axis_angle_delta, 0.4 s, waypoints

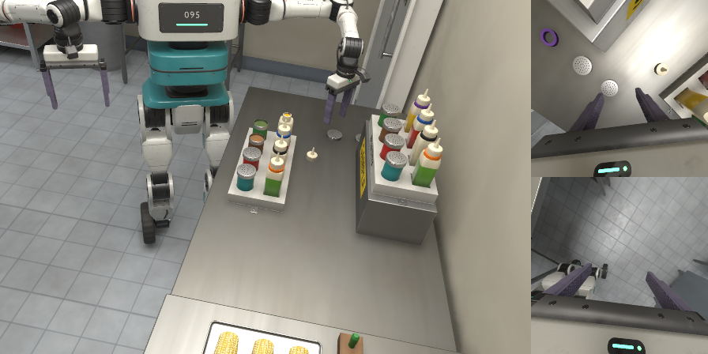R 360 -345 1057, 0 0 -100, 0 -100 0, 128. L 347 476 944, 1 0 -100, 47 -88 0, 75. Base. Camera 1521 -191 1780, -71 26 -66, 26 96 11

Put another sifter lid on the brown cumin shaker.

right position: 0.0 0.0 0.0; rotation: -0.91 0.41 0.08 0.1
left position: -1.8 2.8 -5.4; rotation: 0.31 0.62 -0.72 0.5
base: 0.0 0.0 0.0
